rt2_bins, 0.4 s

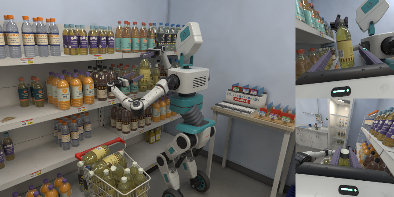R 324 227 1272, -19 96 -19, 98 20 1, 30. L 332 284 1125, -2 -97 24, -100 2 -1, 115. Base. Camera -948 1375 1423, 70 -66 -28, -68 -73 3

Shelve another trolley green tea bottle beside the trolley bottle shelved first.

0 142 97 120 128 129 102 255 125 133 112 145 113 136 45 128 128 128
